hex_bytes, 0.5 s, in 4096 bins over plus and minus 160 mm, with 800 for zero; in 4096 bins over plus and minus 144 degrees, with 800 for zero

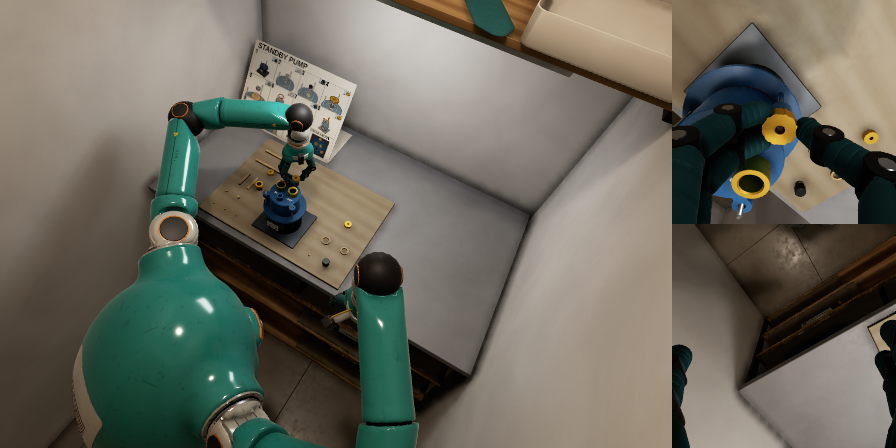R 123 787 295, 0 100 0, -49 0 87, 126, tips 0 -75 146, 12 74 147, -12 74 147. L -17 962 834, 0 100 0, 96 0 28, 15, tips 0 16 145, 12 -17 146, -12 -16 146. Base. Camera 1145, 9 82 57, 99 -11 0

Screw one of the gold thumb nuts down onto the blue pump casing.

8008008008008008000008008008008008008008008008007E57F07FD8007FFB92FE7800800800800800800800800800800800800
